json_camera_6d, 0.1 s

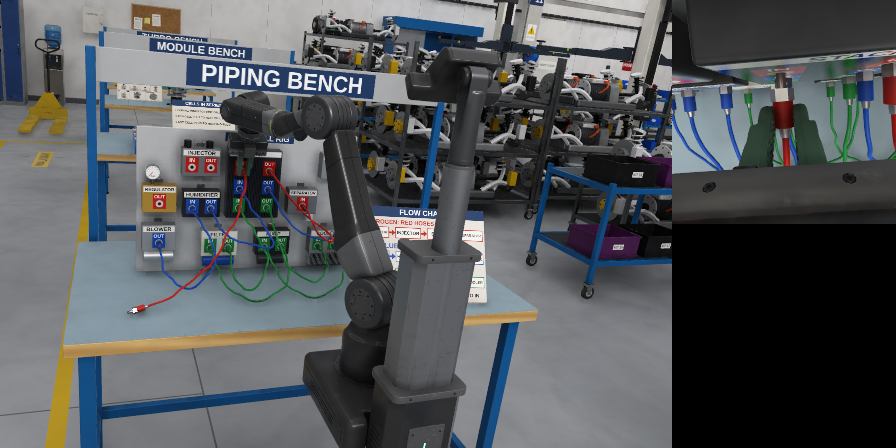R -281 -160 1773, -22 77 60, 93 -1 36, 15. Base. Camera 753, 11 -95 -30
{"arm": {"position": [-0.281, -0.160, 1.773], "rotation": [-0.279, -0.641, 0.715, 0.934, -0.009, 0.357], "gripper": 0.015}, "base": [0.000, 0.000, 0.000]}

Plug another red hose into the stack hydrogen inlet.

{"arm": {"position": [-0.282, -0.161, 1.777], "rotation": [-0.280, -0.642, 0.714, 0.934, -0.009, 0.358], "gripper": 0.000}, "base": [0.000, 0.000, 0.000]}
